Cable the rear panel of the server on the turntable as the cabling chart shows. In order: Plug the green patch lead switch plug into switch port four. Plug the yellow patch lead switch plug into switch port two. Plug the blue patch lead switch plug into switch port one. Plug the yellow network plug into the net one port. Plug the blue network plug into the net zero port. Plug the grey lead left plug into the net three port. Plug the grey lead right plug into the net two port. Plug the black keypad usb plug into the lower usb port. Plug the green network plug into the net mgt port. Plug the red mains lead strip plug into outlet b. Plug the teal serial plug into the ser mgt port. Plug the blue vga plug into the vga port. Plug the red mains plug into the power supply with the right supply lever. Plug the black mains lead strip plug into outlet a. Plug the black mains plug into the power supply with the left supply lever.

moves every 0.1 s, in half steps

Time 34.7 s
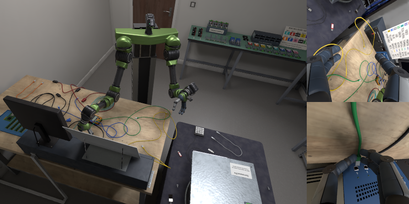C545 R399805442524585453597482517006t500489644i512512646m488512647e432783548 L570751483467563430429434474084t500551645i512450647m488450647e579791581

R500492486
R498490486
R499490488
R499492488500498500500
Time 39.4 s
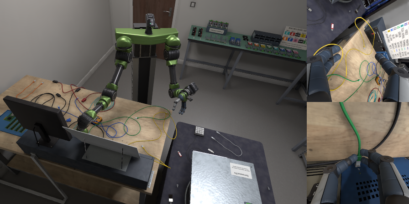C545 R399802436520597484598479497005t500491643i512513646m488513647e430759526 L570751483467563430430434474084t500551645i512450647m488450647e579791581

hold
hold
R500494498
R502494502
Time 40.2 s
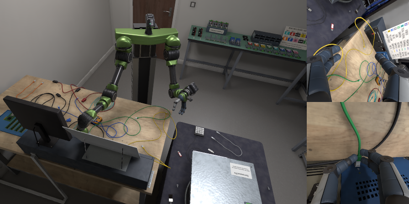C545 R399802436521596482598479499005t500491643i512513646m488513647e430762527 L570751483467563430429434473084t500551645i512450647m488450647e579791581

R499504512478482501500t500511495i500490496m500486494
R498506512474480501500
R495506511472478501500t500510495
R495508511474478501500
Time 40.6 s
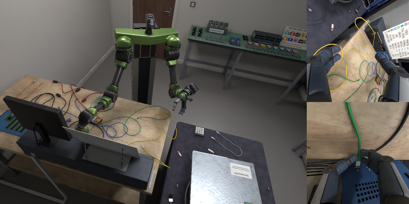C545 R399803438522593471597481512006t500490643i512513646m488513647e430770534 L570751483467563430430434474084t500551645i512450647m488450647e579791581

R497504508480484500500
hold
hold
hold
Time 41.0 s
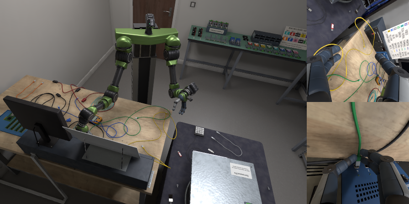C545 R398804438524591466596482519006t500490643i512513646m488513647e430775539 L570751483467563430429434474084t500551645i512450647m488450647e579791581

hold
R498492502505496493500
R496488500510492487500
R498488498
R500494496
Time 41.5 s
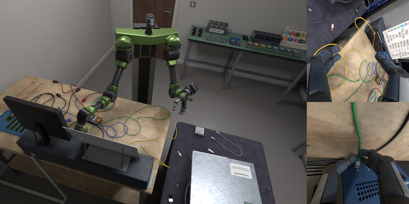C545 R398803438529591470595476521006t500490643i512513646m488513647e428772536 L570751483467563430429434474084t500551645i512450647m488450647e579791581

R501498496
R502500498
R502500498
hold
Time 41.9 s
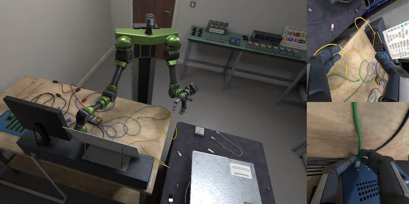C545 R398803437531591471594475521006t500490643i512513646m488513647e428770535 L570751483467563430429434474084t500551645i512450647m488450647e579791581

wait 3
R502498502
R502498500
hold
R502498500
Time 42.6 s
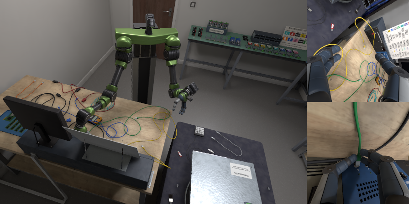C545 R398803437531591471594475521006t500490643i512513646m488513647e428770535 L570751483467563430429434474084t500551645i512450647m488450647e579791581

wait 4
R502496502
hold
hold
R502498502
R502500500
hold
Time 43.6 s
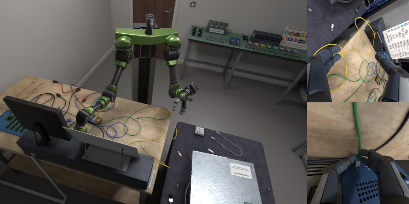C545 R399803437530591471594475521006t500490643i512513646m488513647e428770535 L570751483467563430429434474084t500551645i512450647m488450647e579791581

R502498500
hold
hold
R500498502t500514494i500488495m500484493
R498498502t500516492i500486494m500482492
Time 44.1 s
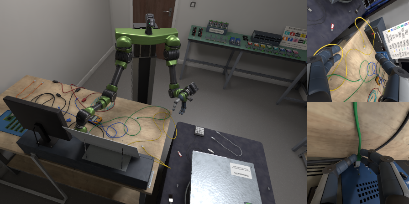C545 R399804436531591471594475521005t500490643i512513646m488512647e428770535 L570751483467563430429434474084t500551645i512450647m488450647e579791581

R496500502t500517492i500485494
R496500502t500514493i500487495m500484493
R496502502502508498500t500515492m500482492
R500502502501516496500t500516492i500486494
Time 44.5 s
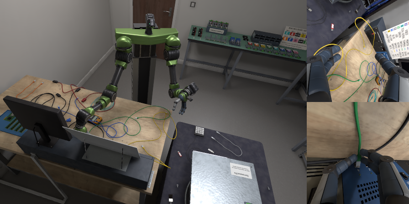C545 R398804436531591471595474520005t500491643i512513646m488513647e428770535 L570751483467563430430434474084t500551645i512450647m488450647e579791581

R502500502503522496500
R504498500506522497500
R506496499508520503500
R506496497511516509500
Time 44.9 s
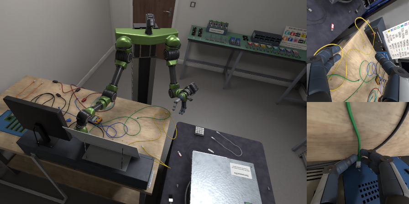C545 R399804436528591471596473508005t500491643i512513646m488513647e428769534 L570751483467563430430434474084t500551645i512450647m488450647e579791581

R506496497514512512500
R503496496514510512500
R503496496516506512500
R501494494517504508500
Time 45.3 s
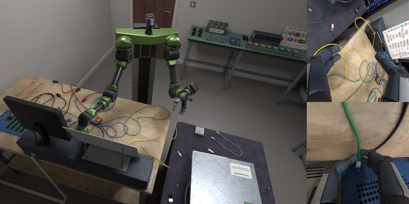C545 R399803436521595477598479502005t500491643i512513646m488513647e430766531 L570751483467563430430434474084t500551645i512450647m488450647e579791581

R499494494520502500500
R499492492519502490500
R499492492516502484500
R499492494510502485500
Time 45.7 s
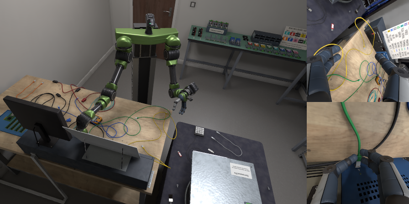C545 R399803436525596486597474499005t500491643i512513646m488513647e429758526 L570751483467563430430434474084t500551645i512450647m488450647e579791581

hold
hold
hold
hold
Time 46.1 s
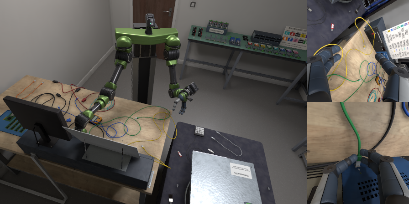C545 R399802436528595488596471498005t500491643i512513646m488513647e427755524 L570751483467563430430434474084t500551645i512450647m488450647e579791581

R502496498
R502498502
R503498506
R503498508498500500500
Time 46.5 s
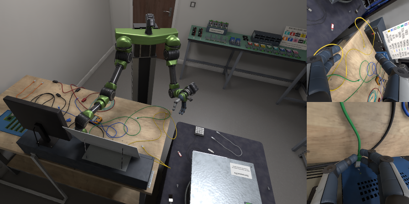C545 R399802436528595488596471498005t500491643i512513646m488513647e427756524 L570751483467563430429434474084t500551645i512450647m488450647e579791581

R501500510492494501500
R499502510484486500500
R498504512478482501500t500511496i500490496m500486494
R498504512474480501500t500510496
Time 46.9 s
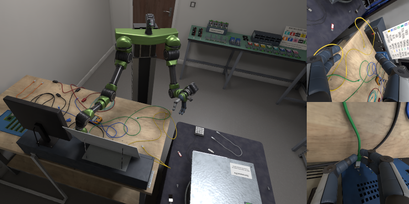C545 R399803437529594482596472507005t500490643i512513646m488513647e428762528 L570751483467563430430434474084t500551645i512450647m488450647e579791581

R497504510472478501500
R497506508474478501500
R497504506480484500500
hold
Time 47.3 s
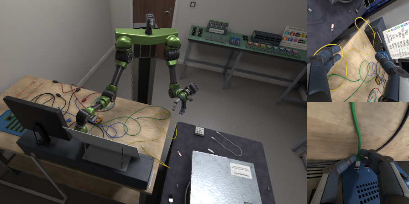C545 R398804438531591473594474520006t500490644i512513646m488513647e428770535 L570751483467563430429434474084t500551645i512450647m488450647e579791581

R500498504
hold
hold
hold
R500494502
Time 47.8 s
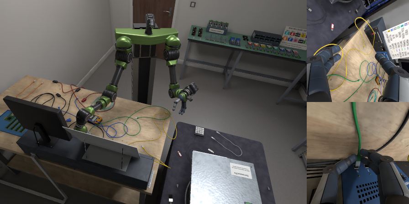C545 R398804438531591472594474522006t500490644i512513646m488513647e428771536 L570751483467563430429434474084t500551645i512450647m488450647e579791581

R500490500
R500492498
R501496496
R501500496
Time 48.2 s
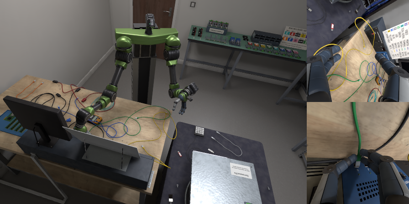C545 R398803437531591472594474521006t500490644i512513646m488513647e427770535 L570751483467563430429434474084t500551645i512450647m488450647e579791581

R501500496
hold
R502498500
hold
hold
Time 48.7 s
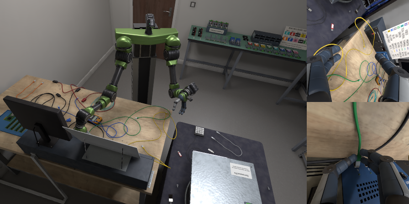C545 R398804437531591472594474521006t500490644i512513646m488513647e427770535 L570751483467563430429434474084t500551645i512450647m488450647e579791581

R502498500
hold
R502498500
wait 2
R502498500
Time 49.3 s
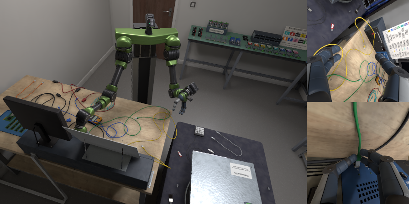C545 R398804436531591472594474521006t500490644i512513646m488512647e427770535 L570751483467563430429434474084t500551645i512450647m488450647e579791581

R502500498
hold
Rt500513494i500489495m500485494
Rt500515493i500487495m500483493
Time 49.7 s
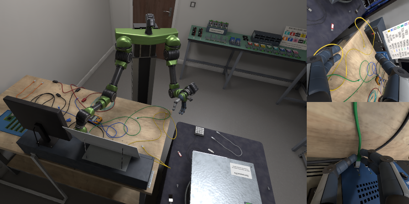C545 R399804436531591472594474521005t500490644i512513646m488512647e428769534 L570751483467563430429434474084t500551645i512450647m488450647e579791581

Rt500517492i500485494m500482492
hold
hold
R500496502
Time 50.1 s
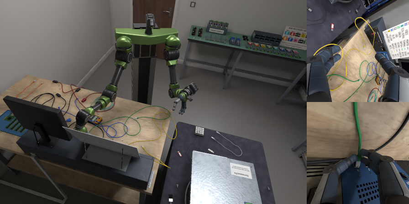C545 R399804436531591472594474521005t500491643i512513646m488513647e427769534 L570751483467563430429434474084t500551645i512450647m488450647e579791581

R498496502
R496498502
R494500503
R496502502500508498500
